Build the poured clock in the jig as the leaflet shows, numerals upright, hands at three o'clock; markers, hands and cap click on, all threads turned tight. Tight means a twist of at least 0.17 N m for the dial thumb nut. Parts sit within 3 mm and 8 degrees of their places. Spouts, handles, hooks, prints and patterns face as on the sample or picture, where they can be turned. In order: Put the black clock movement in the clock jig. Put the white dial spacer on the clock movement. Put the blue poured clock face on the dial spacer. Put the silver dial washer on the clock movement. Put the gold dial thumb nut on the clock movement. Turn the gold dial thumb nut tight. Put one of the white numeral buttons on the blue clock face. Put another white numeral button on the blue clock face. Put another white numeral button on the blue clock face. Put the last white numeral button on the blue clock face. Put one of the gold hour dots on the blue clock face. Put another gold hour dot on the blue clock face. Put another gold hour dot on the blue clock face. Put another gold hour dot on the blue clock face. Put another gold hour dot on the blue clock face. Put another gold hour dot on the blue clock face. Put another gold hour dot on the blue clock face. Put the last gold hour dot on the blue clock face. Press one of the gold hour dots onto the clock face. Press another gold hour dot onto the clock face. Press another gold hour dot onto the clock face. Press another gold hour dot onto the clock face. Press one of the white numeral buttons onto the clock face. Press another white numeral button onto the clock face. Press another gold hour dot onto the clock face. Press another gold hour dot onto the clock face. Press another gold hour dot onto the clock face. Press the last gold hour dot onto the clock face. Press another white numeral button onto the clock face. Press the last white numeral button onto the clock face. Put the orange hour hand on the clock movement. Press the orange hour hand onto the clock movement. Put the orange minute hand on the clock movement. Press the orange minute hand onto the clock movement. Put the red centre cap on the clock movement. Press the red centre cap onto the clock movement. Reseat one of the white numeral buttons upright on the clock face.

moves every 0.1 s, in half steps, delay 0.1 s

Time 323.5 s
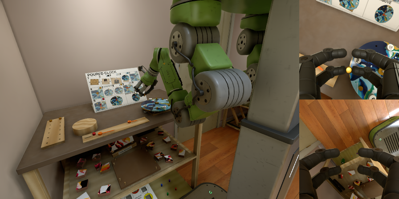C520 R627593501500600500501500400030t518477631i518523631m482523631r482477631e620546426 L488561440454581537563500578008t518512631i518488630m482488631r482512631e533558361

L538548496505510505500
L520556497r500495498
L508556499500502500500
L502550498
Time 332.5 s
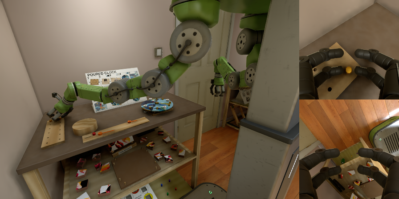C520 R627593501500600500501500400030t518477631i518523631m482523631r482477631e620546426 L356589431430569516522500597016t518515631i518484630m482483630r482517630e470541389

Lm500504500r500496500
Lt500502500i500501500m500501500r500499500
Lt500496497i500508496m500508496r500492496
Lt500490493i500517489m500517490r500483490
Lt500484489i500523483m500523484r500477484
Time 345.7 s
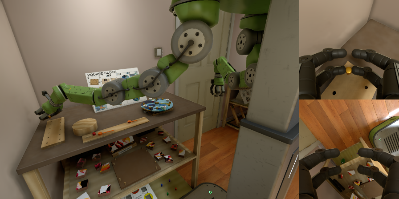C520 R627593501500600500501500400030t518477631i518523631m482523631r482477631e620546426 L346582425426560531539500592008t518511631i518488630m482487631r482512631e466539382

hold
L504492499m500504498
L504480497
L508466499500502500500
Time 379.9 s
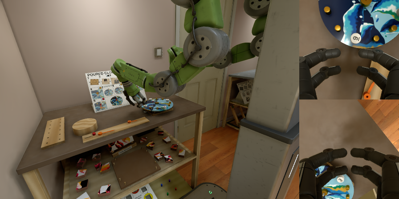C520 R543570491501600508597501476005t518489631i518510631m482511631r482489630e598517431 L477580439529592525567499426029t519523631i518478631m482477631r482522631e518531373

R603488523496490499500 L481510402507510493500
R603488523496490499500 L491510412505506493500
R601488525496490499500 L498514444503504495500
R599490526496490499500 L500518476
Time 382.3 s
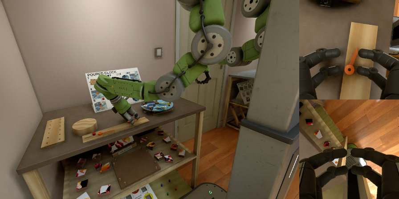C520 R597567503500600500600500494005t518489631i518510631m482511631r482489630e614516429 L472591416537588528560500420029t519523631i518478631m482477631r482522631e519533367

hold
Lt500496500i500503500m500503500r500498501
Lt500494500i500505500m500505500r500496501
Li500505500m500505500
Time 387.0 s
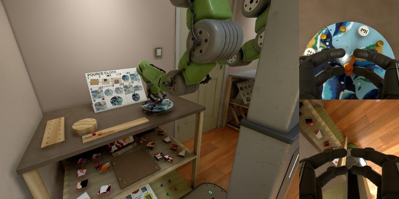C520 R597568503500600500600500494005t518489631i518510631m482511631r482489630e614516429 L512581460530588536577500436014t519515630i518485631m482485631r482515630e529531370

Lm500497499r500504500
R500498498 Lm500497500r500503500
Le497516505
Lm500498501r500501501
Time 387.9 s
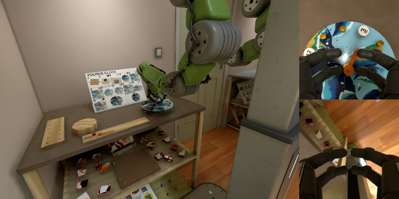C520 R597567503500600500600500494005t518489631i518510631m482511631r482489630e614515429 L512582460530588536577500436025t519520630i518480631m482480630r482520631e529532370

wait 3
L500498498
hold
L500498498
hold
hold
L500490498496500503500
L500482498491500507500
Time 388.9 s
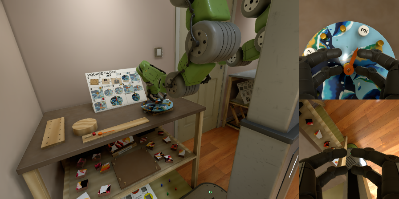C520 R597567503500600500600500494005t518489631i518510631m482511631r482489630e614515429 L511581460530588536577500436025t519520630i518480631m482480630r482520631e529532370

L502486500480500515500
L502494502471500525500
L502498502471500525500
L502498502479500519500t500497500i500503500m500503500r500497500
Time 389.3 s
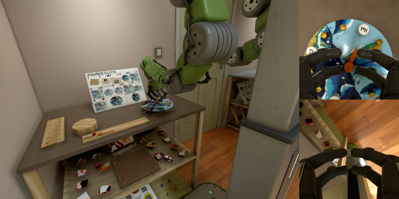C520 R597567503500600500600500494005t518489631i518510631m482511631r482489630e614515429 L511579460520595523577500436025t519520630i518480631m482480630r482520631e528530375

L500498498487500510500t500495500i500505500m500505500r500495500
Lt500495500i500505500r500495500
Lt500496500i500505500m500505500r500495500
Li500505500m500505500r500495500
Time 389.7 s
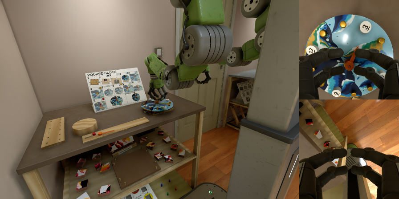C520 R597568503500600500600500494005t518489631i518510631m482511631r482489630e614515429 L511579460511599513577500436017t519516630i518483631m482484630r482516631e527528379

Lt500498500
Lt500497500i500503500
Lt500499499i500504498m500503498r500496498
Lt500494496i500511493m500511494r500489493
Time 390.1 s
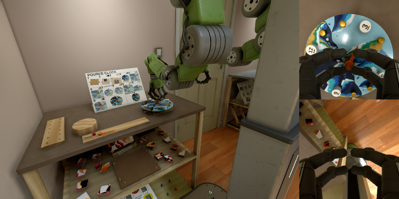C520 R597567503500600500600500494005t518489631i518510631m482511631r482489630e614515429 L511579460512598513577500436009t519513631i518488631m482488630r482512631e527528379

Lt500500499i500502499m500502500r500498499
Lt500496499i500505498m500505498r500495498
Lt500501503i500494504m500496503r500504503
Lm500495503
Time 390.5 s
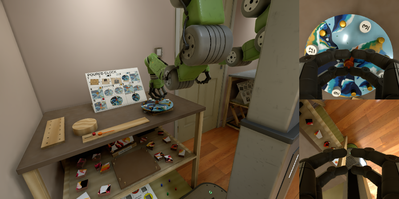C520 R597567503500600500600500494005t518489631i518510631m482511631r482489630e614515429 L511579460511598513577500436001t519510629i518494628m482492629r482508629e527528379

Lr500505503
Li500498501m500498501r500502501
L502500498
L502510498m500501499r500499499
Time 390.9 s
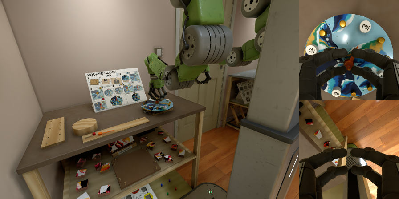C520 R597568503500600500600500494005t518489631i518510631m482511631r482489630e614515429 L511579460512598513577500436005t519510631i518489631m482488631r482512631e527528379

L502520498
L502524498
L503530495500502500500m500500501
L505538495
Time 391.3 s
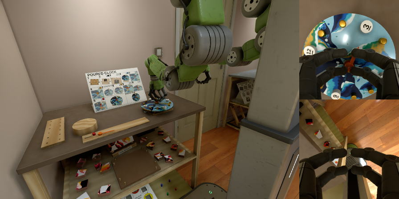C520 R597567503500600500600500494005t518489631i518510631m482511631r482489630e614515429 L511581460511598513577500436006t519511631i518489631m482489629r482510629e528529379

L505544493m500500504r500501504
L505544493
L505540491m500499507r500501508
L503528493m500499508
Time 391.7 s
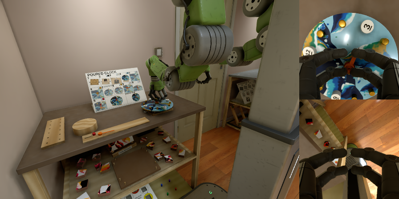C520 R597567502500600500600500494005t518489631i518510631m482511631r482489630e614515429 L511582460509599514576502435006t519511631i518489631m482489626r482511625e528529379

L501514494t500502499i500498500m500497508r500504509
L501502496m500496508r500505509
L501492496t500503500i500497500m500494507r500507508
L502484498t500508500i500492500m500486506r500515506
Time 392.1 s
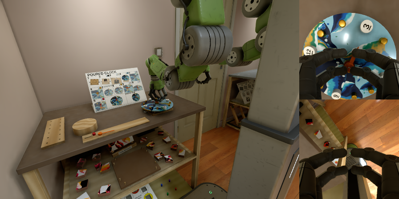C520 R597568503500600500600500494005t518489631i518510631m482511631r482489630e614516429 L511581460510599512576500435008t519512630i518488631m482490630r482510630e528528380

L502478498m500485503r500516504
L501476496m500492498r500511499
L499478496m500500496r500501496
L500488498m500503496r500496495
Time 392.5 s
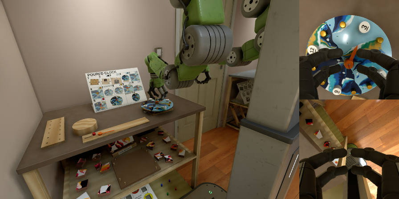C520 R597567503500600500600500494005t518489631i518510631m482511631r482489630e614516429 L511577460511599513576500435023t519519630i518481631m482476635r482524636e528527379

hold
L500498500m500502499
Le500510500
Lr500499500
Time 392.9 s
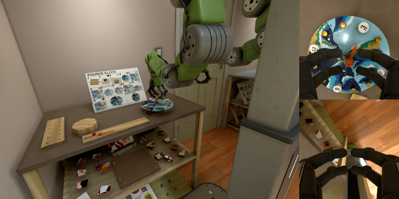C520 R597567503500600500600500494005t518489631i518510631m482511631r482489630e614515429 L511576460511599513576500435024t519520630i518480631m482479631r482521631e527526379

hold
hold
hold
L499490496
L493480493502502500500t500503500i500497500m500497500r500502500
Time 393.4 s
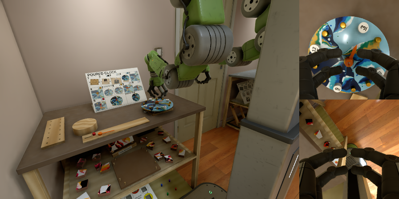C520 R597567503500600500600500494005t518489631i518510631m482511631r482489630e614515429 L511576460511598513576500435024t519520630i518480631m482480631r482520631e527527380

L470488478504508497500
L446500464505514495500
L426508452505520495500
L413510444505524495500r500501500
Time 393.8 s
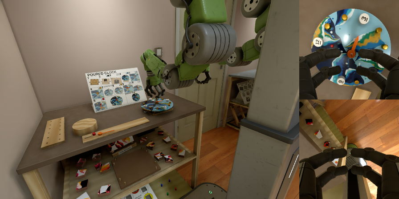C520 R597568503500600500600500494005t518489631i518510631m482511631r482489630e614515429 L505574456514598515572500431029t519523630i518478631m482478631r482522631e526527377

L412512436505524493500
L415512432505522495500
L422512427503518495500
L430512422502514498500
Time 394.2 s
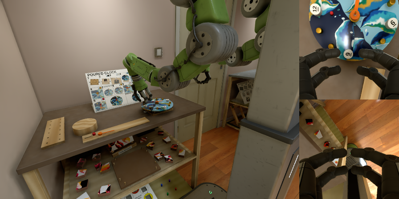C520 R597567503500600500600500494005t518489631i518510631m482511631r482489630e614515429 L487576443521596516559500419030t519523630i518477631m482477631r482522631e522527374

L435512417500510500500
L438514412500508500500
L440514412500508500500
L441512414498508500500
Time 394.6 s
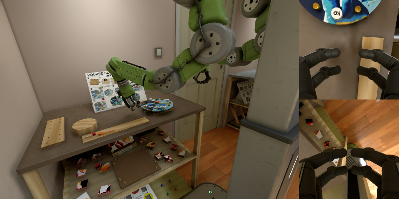C520 R597567503500600500600500494005t518489631i518510631m482511631r482489630e614515429 L472579425525596516552501415030t519523630i518477631m482477631r482523631e519528371

L437508414498510500500
L433508417500514498500
L431506419500516498500
L430504422500518498500
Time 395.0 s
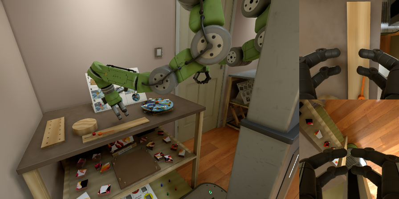C520 R597567503500600500600500494005t518489631i518510631m482511631r482489630e614515429 L458581407527595515545501411030t519523630i518477631m482477631r482523631e512527369

L432504425500518498500
L437504433499518496500
L459510456500512498500e455486497
L481514479498506500500
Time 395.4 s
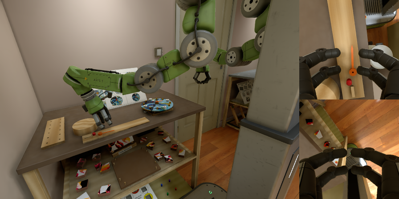C520 R596567503500600500600500494005t518489631i518510631m482511631r482489630e614515429 L444583391533594512532500405030t519523630i518477631m482477631r482523631e499524367

L497510492
hold
L502498502500500502500
hold
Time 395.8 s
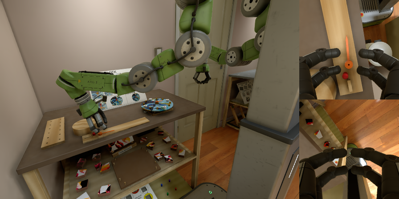C520 R596567503500600500600500494005t518489631i518510631m482511631r482489630e614515429 L441585388533594510530500405030t519523630i518477631m482477631r482523631e496524367

hold
L502510500
L504520497
L504524497
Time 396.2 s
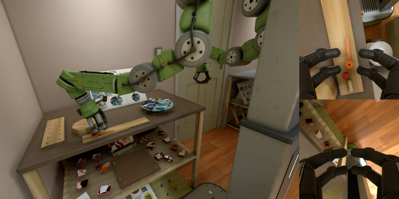C520 R596567503500600500600500494005t518489631i518510631m482511631r482489630e614515429 L441586388533594510530500405030t519523630i518477631m482477631r482523631e496524367

L502522500
L502520500
L502518500t500497501i500503500m500503500r500497500
Lt500495501i500505500m500505500r500495500
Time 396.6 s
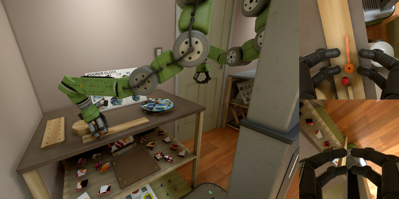C520 R596567503500600500600500494005t518489631i518510631m482511631r482489630e614515429 L441591388533594510530500405030t519523630i518477631m482477631r482523631e496526367

L502500498t500495500i500505500m500505500r500495500
Lt500496500i500505500m500505500r500495500
Li500505500m500505500r500496500
Lt500498500r500497500
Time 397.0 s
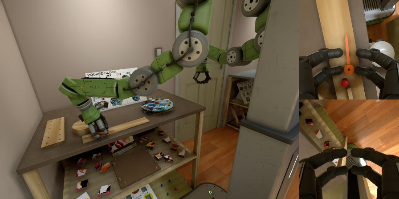C520 R597567503500600500600500494005t518489631i518510631m482511631r482489630e614515429 L441592388533594510530500405020t519518631i518482631m482482631r482518631e496527367

L502500500t500502500i500501500m500501500r500499500
Lt500498497i500506496m500507496r500493496
L502498500t500493495i500513492m500514492r500486492
L502488500t500488493i500517489m500519489r500481489
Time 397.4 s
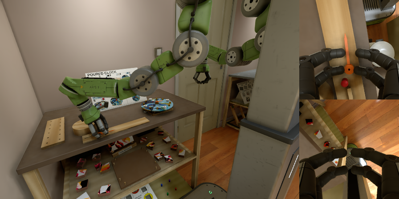C520 R596567503500600500600500494005t518489631i518510631m482511631r482489630e614515429 L441592388533594510530500405016t519517630i518486630m482484631r482516630e496527367

L502472500t500492495i500512493m500517490r500483490
L502452500t500504504i500490506m500500501r500499501
L505438503500498502500i500489507
L518438524499488504500
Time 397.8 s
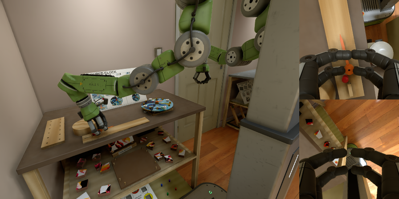C520 R596567503500600500600500494005t518489631i518510631m482511631r482489630e614515429 L441587388532594510530500405000t519510626i518496624m482486630r482515630e497525367

L533448548495476509500m500500501
L547470570494468513500
L553488583492462515500m500501500r500497499
L556496589490458516500m500502499
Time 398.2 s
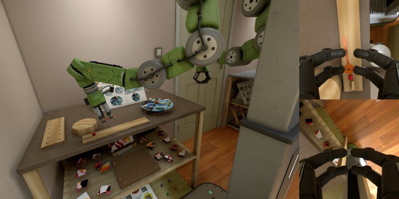C520 R596567503500600500600500494005t518489631i518510631m482511631r482489630e614515429 L447577397524596512544500410013t519515630i518486630m482484632r482516631e506522368

L556498589490456514500
L558498588492456511500m500503499
L559498584493454509500m500503498r500497499
L563500582497452505500
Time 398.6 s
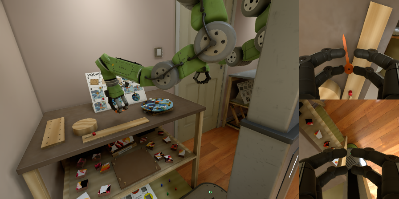C520 R597567503500600500600500494005t518489631i518510631m482511631r482489630e614515429 L458576417509599509571500429013t519515630i518486631m482484632r482515631e517523370

L566500579498450502500m500504498
L572500574502448500500r500497498
L573498572506448497500
L577498567510446497500r500496498
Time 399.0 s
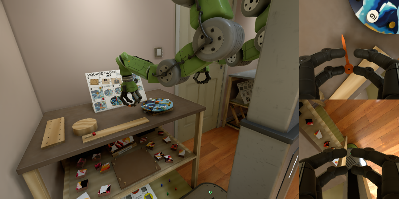C520 R597567503500600500600500494005t518489631i518510631m482511631r482489630e614515429 L470576433503600508590501456013t519515630i518486631m482485631r482515631e522522373

L580498563514444496500m500504498
L582496561520444497500
L583494556522444499500
L580492549523446503500r500496498
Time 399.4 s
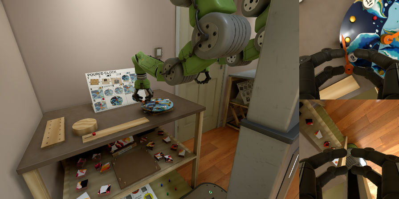C520 R597568503500600500600500494005t518489631i518510631m482511631r482489630e614515429 L489576450499598518600501500013t519515630i518486631m482485631r482515631e527521371

L573494542521452503500m500504498
L553496530516466502500
L533498519510478502500m500505498
L516498510506488501500
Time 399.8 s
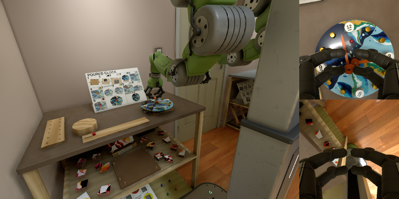C520 R597567503500600500600500494005t518489631i518510631m482511631r482489630e614515429 L503575459489595529595501532013t519515630i518486631m482485631r482515631e532522367

Lr500495498
hold
hold
hold
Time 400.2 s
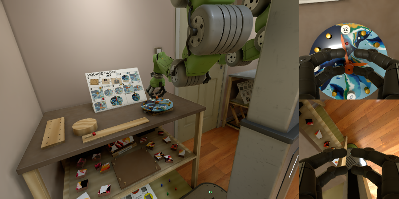C520 R597568503500600500600500494005t518489631i518510631m482511631r482489630e614515429 L506574461486594532592500539013t519515630i518486631m482485630r482515631e532522367

hold
L502500498500512500500
L504504497500522500500
L503506495500520500500r500495497
